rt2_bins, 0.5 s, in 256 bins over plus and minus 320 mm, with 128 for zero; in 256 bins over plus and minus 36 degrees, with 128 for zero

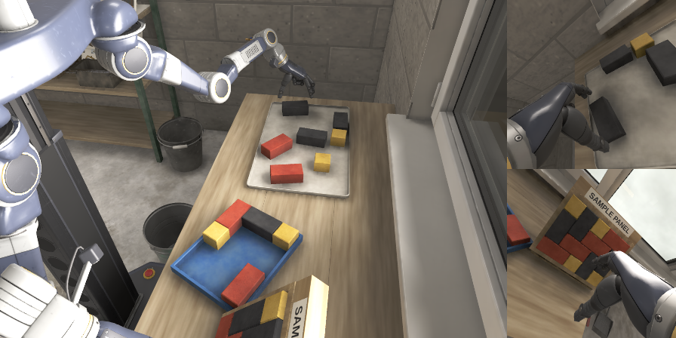R 340 -356 176, 0 0 -100, 100 0 0, 96, tips 15 -12 123, 21 106 124, 4 106 125, -13 107 122, -28 104 102. L 441 692 81, 0 -1 -100, -98 -21 0, 96, tips 15 12 123, 24 -106 124, 6 -106 125, -10 -40 66, -21 -39 59. Base. Camera 572 -522 775, -19 73 -66, 98 21 -4

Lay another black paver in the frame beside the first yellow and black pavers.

0 128 128 128 128 128 128 0 128 128 128 128 128 128 128 128 128 128 128 128 128 128 128 128 128 128 128 128 129 0 128 128 128 128 128 128 128 128 128 128 128 128 128 128 128 128 128 128
